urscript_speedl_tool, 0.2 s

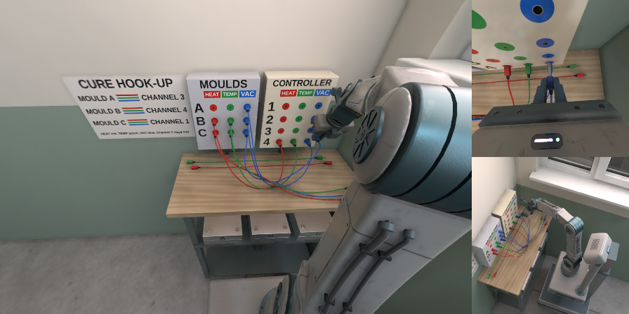R 304 369 541, -3 87 49, 100 1 5, 13. Base. Camera 539, 0 65 76, 100 0 0

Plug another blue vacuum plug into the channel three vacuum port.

speedl(in_tool([0.023, 0.001, 0.009, 0.00, 0.09, 0.00]), a=5)
rq_move(254)
set_base([0.000, 0.000, 0.00])
